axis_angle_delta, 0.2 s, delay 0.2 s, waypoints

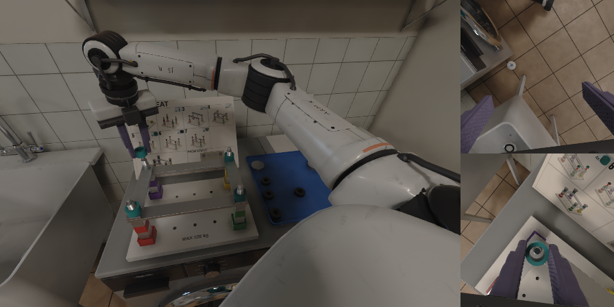R 609 -180 216, 21 -2 -98, -10 -100 0, 31. L 400 240 286, 0 0 -100, -48 88 0, 128. Base. Head -46 37. Camera 130 -62 520, 56 -57 -60, -72 -70 0

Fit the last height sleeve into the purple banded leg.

right position: 0.0 0.0 -2.9; rotation: 0.67 0.57 -0.47 0.2; gripper: 0.0
left position: 0.0 0.0 0.0; rotation: -0.20 0.16 -0.97 0.2
base: 0.0 0.0 0.0
head: 0.2 0.0
